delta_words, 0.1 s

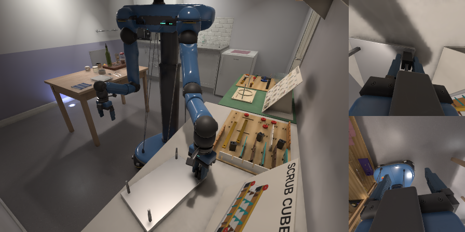R -461 600 950, 0 100 0, -91 0 41, 94. L 108 533 433, 0 100 -1, 69 -1 -73, 33. Base. Camera 1400, 1 53 85, 100 -1 0

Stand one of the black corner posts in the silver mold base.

R right 0 L up 2 tipaway 0 open 5 B500500500
